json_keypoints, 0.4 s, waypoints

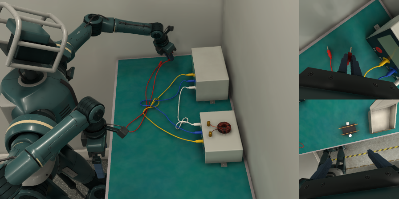R 281 -308 357, 0 0 -100, 0 -100 0, 110. L 525 585 79, 27 22 -94, 64 -76 1, 11. Base. Camera 491 -1168 1344, -4 75 -66, 100 -1 -8
{"right": {"points": [281.0, -307.6, 477.2, 281.1, -242.5, 357.2, 281.0, -372.5, 357.2]}, "left": {"points": [492.8, 558.2, 191.8, 535.3, 573.0, 79.5, 515.4, 596.6, 79.3]}, "base": [0.0, 0.0, 0.000]}

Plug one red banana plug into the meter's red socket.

{"right": {"points": [281.0, -307.5, 477.2, 281.1, -242.4, 357.2, 281.0, -372.4, 357.1]}, "left": {"points": [511.1, 540.8, 183.9, 554.3, 537.9, 71.5, 550.6, 557.7, 71.4]}, "base": [0.0, -0.2, 0.000]}
